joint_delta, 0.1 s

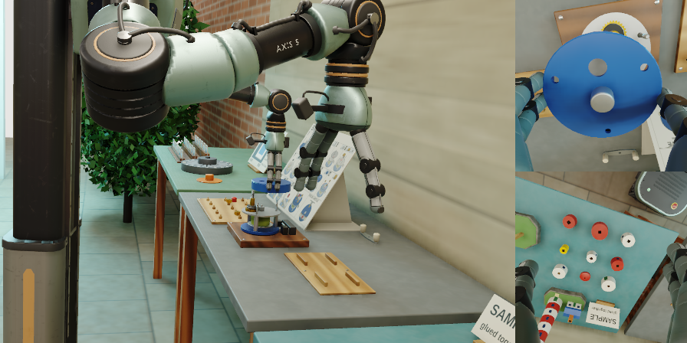R joints 0 54 125 59 -108 -91, 383 -369 350, 3 0 -100, -50 87 -1, 126, tips 0 -75 146, 12 74 147, -12 74 147. L joints -3 52 81 53 -81 -98, 395 551 180, 0 -1 -100, 2 100 -1, 109, tips 0 64 146, 12 -61 147, -12 -61 147. Torso joints 930. Base. Camera 191 -1199 519, 9 98 -18, 99 -8 7

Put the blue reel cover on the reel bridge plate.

R500500499500500499500t500500500i500500500m500500500 L493512492513509492485t500486502i500512501m500511501 B500500500
